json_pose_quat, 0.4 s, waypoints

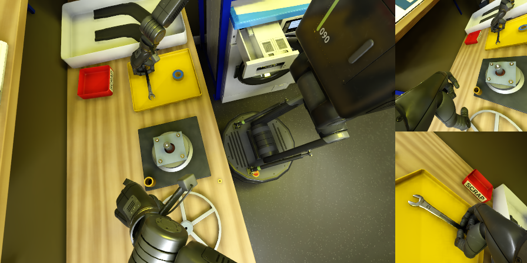R 561 -344 6, -6 0 -100, 100 2 -6, 1, tips 18 34 106, 19 57 108, 6 43 72, -10 40 64, -21 39 58. L 565 199 214, 0 0 -100, -70 71 0, 32, tips 15 -14 108, 16 -79 109, 6 -43 74, -10 -40 66, -22 -39 60. Base. Camera 412 222 710, -2 -31 -95, -97 23 -6
{"right": {"position": [0.561, -0.344, 0.006], "rotation": [0.022, -0.700, -0.714, 0.023], "gripper": 0.001, "thumb": [0.018, 0.034, 0.106], "index": [0.019, 0.057, 0.108], "middle": [0.006, 0.043, 0.072], "ring": [-0.010, 0.040, 0.064], "little": [-0.021, 0.039, 0.058]}, "left": {"position": [0.565, 0.199, 0.214], "rotation": [0.002, -0.378, 0.926, 0.001], "gripper": 0.032, "thumb": [0.015, -0.014, 0.108], "index": [0.016, -0.079, 0.109], "middle": [0.006, -0.043, 0.074], "ring": [-0.010, -0.040, 0.066], "little": [-0.022, -0.039, 0.060]}, "base": [0.000, 0.000, 0.000]}

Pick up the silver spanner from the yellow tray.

{"right": {"position": [0.561, -0.345, 0.007], "gripper": 0.000, "thumb": [0.018, 0.038, 0.104], "index": [0.019, 0.053, 0.106], "middle": [0.006, 0.043, 0.071], "ring": [-0.010, 0.040, 0.063], "little": [-0.021, 0.039, 0.057]}, "left": {"position": [0.565, 0.198, 0.214], "rotation": [-0.003, -0.383, 0.924, -0.001], "thumb": [0.016, -0.014, 0.109], "middle": [0.006, -0.044, 0.074], "little": [-0.021, -0.039, 0.059]}, "base": [0.000, 0.000, 0.001]}
